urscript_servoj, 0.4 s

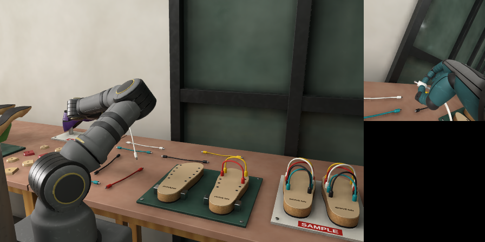R joints 25 56 82 108 49 -96 -47, 565 162 167, 67 -4 -74, 56 -62 54, 0, tips 15 30 91, 15 46 92, 5 38 52. Torso joints 430. Base. Camera -372 -467 454, 89 38 -26, 39 -92 -1
servoj([0.4427, 0.9786, 1.4397, 1.8905, 0.8578, -1.6718, -0.8196])
rq_move(255)
set_thumb([0.015, 0.030, 0.091])
set_index([0.015, 0.046, 0.092])
set_middle([0.005, 0.038, 0.052])
set_torso([0.430])
set_base([0.000, 0.000, 0.0000])

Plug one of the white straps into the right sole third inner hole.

servoj([1.0735, 0.8459, 1.6576, 2.2719, 0.7820, -1.3210, -1.1299])
rq_move(253)
set_thumb([0.019, 0.055, 0.071])
set_index([0.022, 0.022, 0.070])
